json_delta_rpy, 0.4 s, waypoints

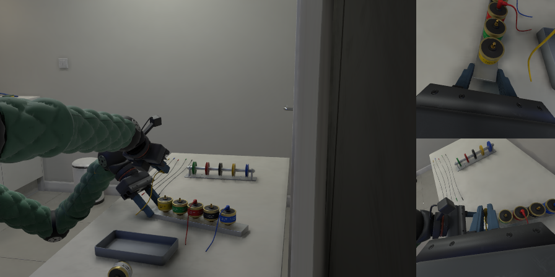R 636 448 149, 23 74 -64, 95 -30 0, 9. L 603 462 18, 70 -20 -69, -27 -96 0, 50. Camera 999 -639 491, -20 95 -22, 98 21 -1

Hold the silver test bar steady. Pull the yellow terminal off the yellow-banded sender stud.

{"right": {"position": {"x": 0.1, "y": 0.0, "z": -0.6}, "rotation": {"roll": 0.1, "pitch": -0.1, "yaw": 0.0}, "grip": 0.00}, "left": {"position": {"x": 0.3, "y": -0.3, "z": 0.1}, "rotation": {"roll": 0.1, "pitch": 0.2, "yaw": 0.0}, "grip": 0.36}}
